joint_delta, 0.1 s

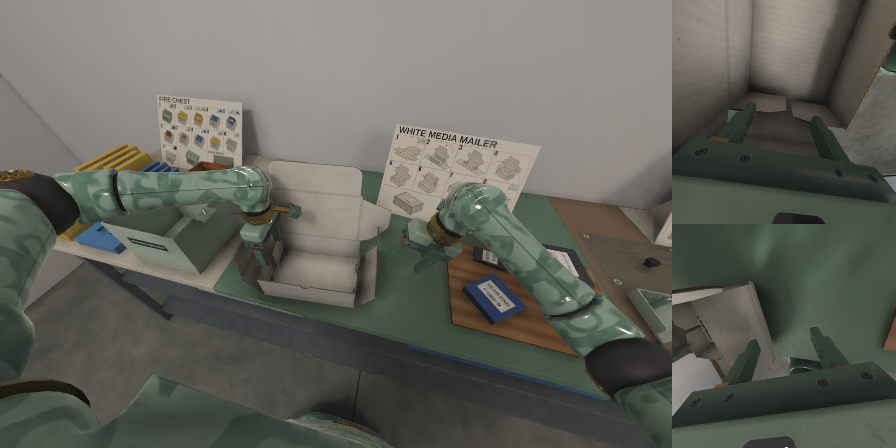R joints 53 23 -49 95 104 -114 86, 471 -62 971, -3 38 -92, 9 -92 -38, 70. L joints 83 55 -96 104 107 -92 -9, 448 284 943, 0 -1 -100, -100 -6 0, 76. Torso joints 384. Base. Head 14 46. Camera 128 20 1423, 68 17 -72, 25 -97 0

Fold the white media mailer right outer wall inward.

R505482490495489504509500 L498499499495499501497499 B500500500 E499500
